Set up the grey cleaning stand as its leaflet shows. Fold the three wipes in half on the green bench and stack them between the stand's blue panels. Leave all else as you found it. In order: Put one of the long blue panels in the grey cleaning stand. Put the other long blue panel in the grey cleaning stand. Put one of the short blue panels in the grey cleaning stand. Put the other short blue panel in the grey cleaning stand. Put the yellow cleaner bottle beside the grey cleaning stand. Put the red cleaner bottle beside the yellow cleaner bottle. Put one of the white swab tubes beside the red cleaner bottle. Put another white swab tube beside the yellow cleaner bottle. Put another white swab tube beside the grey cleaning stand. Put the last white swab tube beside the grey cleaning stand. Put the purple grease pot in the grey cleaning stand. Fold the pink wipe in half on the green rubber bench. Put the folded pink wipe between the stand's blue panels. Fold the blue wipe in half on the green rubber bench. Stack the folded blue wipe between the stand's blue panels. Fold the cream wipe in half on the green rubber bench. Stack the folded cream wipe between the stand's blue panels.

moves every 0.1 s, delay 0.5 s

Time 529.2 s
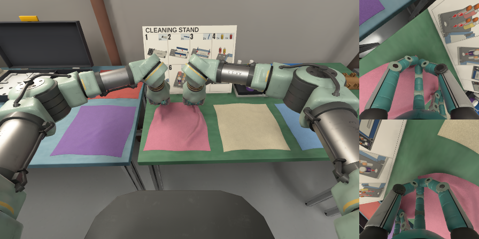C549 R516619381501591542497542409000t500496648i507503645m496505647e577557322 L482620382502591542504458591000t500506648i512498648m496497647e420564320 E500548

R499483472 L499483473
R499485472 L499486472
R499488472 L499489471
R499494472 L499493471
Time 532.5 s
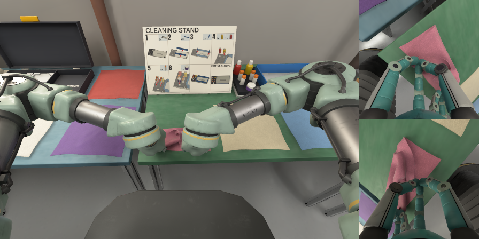C549 R514626331501591542497542409000t500493647i508504645m495505647e579556322 L481626331502591542504458591000t500506648i512498648m496497647e412561318 E500548

R506477506498500500500m479512501
R508478509496500500500i511506500m487507500
R511480514495500500500m495502499
R514482519494500500500
R518484525494500500500t500501500
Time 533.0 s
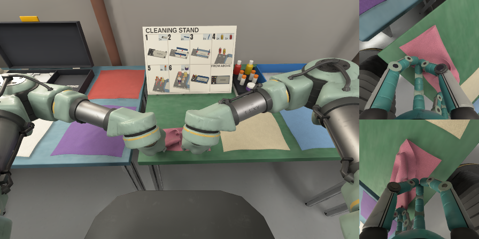C549 R514622331501591542497542409017t500483647i515508646m487509647e581552321 L481627331502591542504458591000t500506648i512498648m496497647e412561318 E500548

R520485530494500500500t500501500
R523486535494500500500i499500500m500499500
R524488538494500500500t500501500
R522491535495500500500
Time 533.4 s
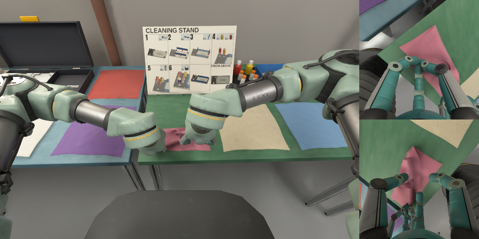C549 R518614336501593537497537407052t500466647i529517647m471518647e586548319 L481626331502591542504458591000t500506648i512498648m496497647e412561318 E500548

R518494528496500500500
R511496516
hold
hold
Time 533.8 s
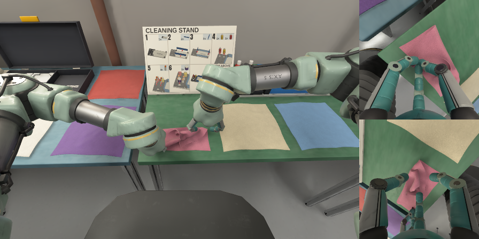C549 R525610346501595530497530405051t500466647i529517647m471517647e594546316 L481626331502591542504458591000t500506648i512498648m496497647e412561318 E500548

hold
hold
hold
hold
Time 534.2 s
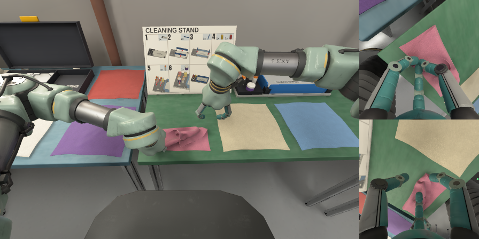C549 R531608355501597525497525403050t500467647i528517647m471517647e596545315 L481627331502591542504458591000t500506648i512498648m496497647e412561318 E500548

hold
Rt500497500i502501500m498501500 Lt500482489
L500498499t500492493i484505490m511507490
Ri502501500 Lt500514499i503493497m490495498
Lt500523500i517486499m475487499
Lt500528500i520484500m472485500
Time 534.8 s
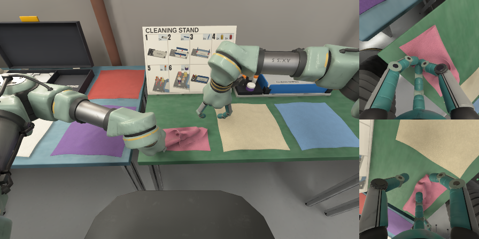C549 R531608355501597526497526403051t500467647i528517647m471517647e596545315 L481626331502591542504458591000t500506648i512498648m496497647e412561318 E500548

Lm480489501
Li508495500
Lt500503500i502499500m498499500
hold
L500498499
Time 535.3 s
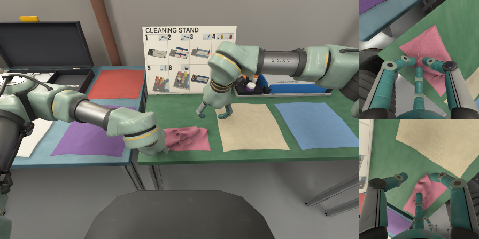C549 R531608355501597526497526403055t500464647i530518647m469518647e596545315 L481626331502591542504458591037t500527647i523487646m478487646e412560318 E500548

hold
L500497499
hold
L500497499
L500497498
hold
L500496499
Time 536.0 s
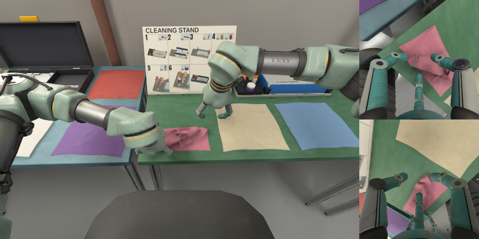C549 R531608355501597526497526403055t500464647i530518647m469518647e596545315 L481626331502591542504458591055t500536646i531482646m469482646e412560318 E500548

R499499498499498500500 L499492499
R499501498497496499500 L499486500
R498502497495492497500 L497481500
R498504496494489496500 L497478502500500501500
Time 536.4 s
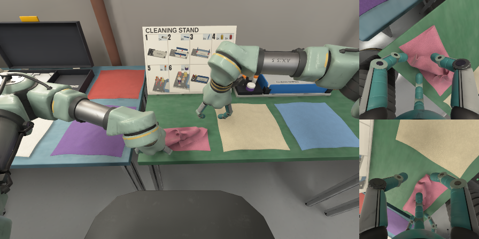C549 R531608355501597526497526403055t500464647i530518647m469518647e596545315 L481625331502591542504458591055t500536646i531482646m469482646e412560318 E500548

R497504495493487496500 L495482503496504503500
R497505495493487496500 L494488506491508505500
R497504495493487496500 L494494509487511506500
R497505495493488496500 L493496511486512506500
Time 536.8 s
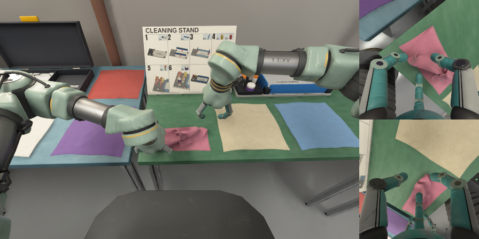C549 R531609355501597524500524403055t500464647i530518647m469518647e595545315 L480623331502591542504458591055t500536646i531482646m469482646e411557318 E500548

R497505495493488496500 L493496513485513506500
R497505495493488496500 L491496515485513506500
R497504495492487496500 L491497518486513507500
R498504495492487496500 L490497520486513507500
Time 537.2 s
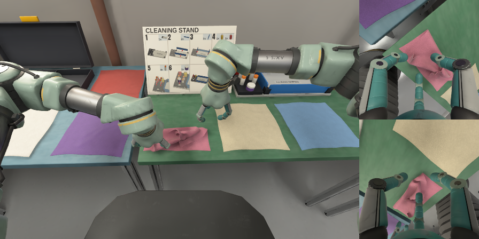C549 R530611354503599516516515402055t500464647i530518647m469518647e592544317 L479617333500593536511464593055t500536646i531482646m469482646e409552317 E500548

R498504495493487496500 L490497523486513507500
R497504495493487496500 L489498524486513506500
R498504496494489497500 L490498521489511505500
R498503496495492498500 L492499516491509504500
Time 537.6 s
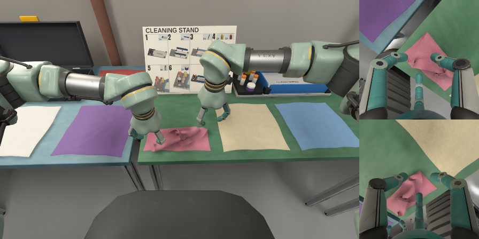C549 R529613352506600507532505405055t500464647i530518647m469518647e588543318 L476617338497598518528483595055t500536646i531482646m469482646e409549317 E500548

L495499509
R499499497499498499500
hold
L500498498
